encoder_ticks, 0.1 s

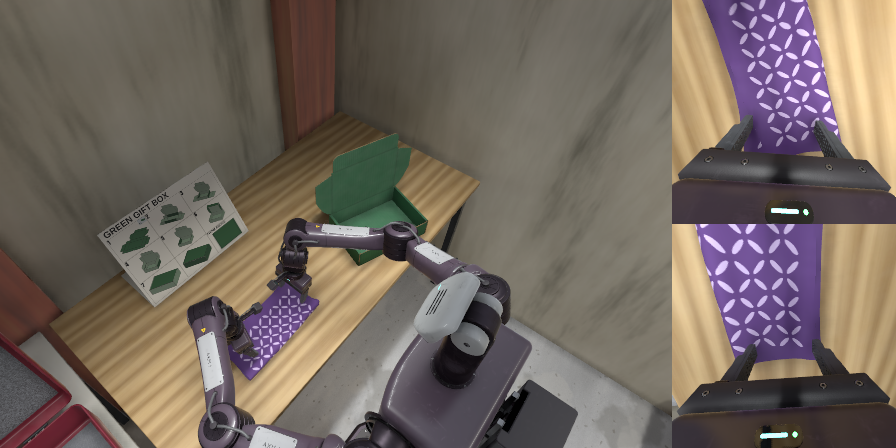R joints 71 19 -73 59 -83 -22 33, 598 -113 831, 9 4 -99, 99 3 10, 79. L joints 71 23 -74 60 -79 -7 12, 586 97 833, 1 -25 -97, -94 33 -10, 88. Torso joints 707. Base. Camera 30 379 2073, 40 -50 -77, -77 -64 1
2858,2264,1213,2715,1104,1800,2419,79,2857,2306,1205,2726,1145,1964,2186,88,707,0,0,2048

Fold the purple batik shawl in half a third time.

2913,2219,1101,2674,1096,1875,2455,79,2892,2275,1135,2705,1134,2013,2176,88,707,0,0,2048
